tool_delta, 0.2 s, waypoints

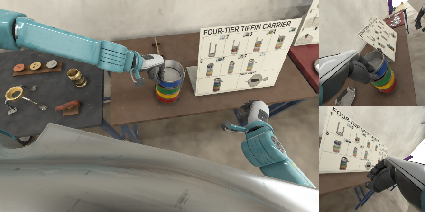R 313 487 215, 6 91 41, 63 -35 69, 13, tips 15 33 124, 21 61 125, 5 60 125. L 2 446 334, 24 97 -5, -64 12 -76, 0, tips 15 -38 124, 21 -49 125, 4 -53 124. Base. Camera 619, 0 90 44, 100 0 0

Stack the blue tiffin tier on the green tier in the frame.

R500500500500500500499t500500500i500500500m500499500 L499501501501501500500t503480492i499505498m501505497 B500500500
